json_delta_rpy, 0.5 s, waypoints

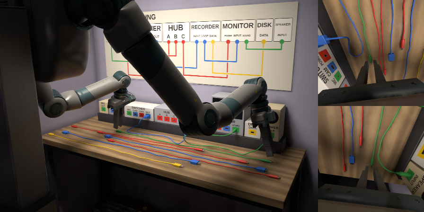R 560 -609 47, -3 -28 -96, 100 -9 0, 20. L 634 150 43, 15 26 -95, -98 12 -13, 20. Base. Camera -599 -724 515, 86 44 -24, 45 -89 -3

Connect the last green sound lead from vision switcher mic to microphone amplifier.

{"right": {"position": {"x": 1.7, "y": 18.8, "z": -30.0}, "rotation": {"roll": 0.0, "pitch": 0.1, "yaw": -0.8}}, "left": {"position": {"x": 4.5, "y": -4.5, "z": -26.0}, "rotation": {"roll": 1.1, "pitch": 7.2, "yaw": 1.1}}, "base": {"forward": -0.1, "left": 0.3, "turn_left": 0.0}}
